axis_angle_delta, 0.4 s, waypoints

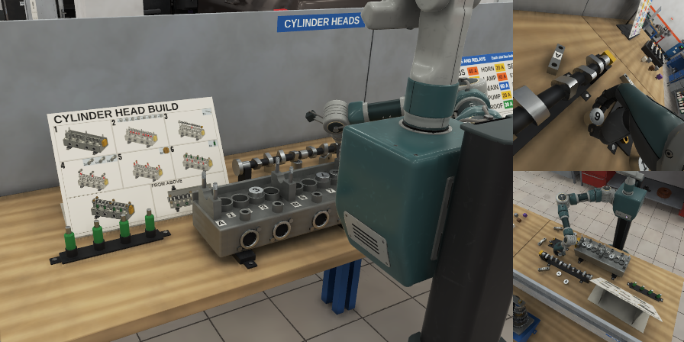R 576 -303 37, 1 0 -100, 27 -96 0, 27, tips 15 25 124, 24 68 125, 6 67 125, -10 41 59, -21 40 54. Base. Camera -462 587 640, 79 -44 -42, -48 -88 3

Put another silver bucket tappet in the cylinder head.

position: 0.0 0.0 8.2; rotation: 0.01 0.01 1.00 4.0; gripper: 1.3; thumb: 0.2 2.4 -0.7; index: -0.2 -1.4 -0.4; middle: -0.1 -1.1 -0.4; ring: 0.0 0.1 -0.1; little: 0.0 0.1 -0.2
base: 0.0 0.0 0.0
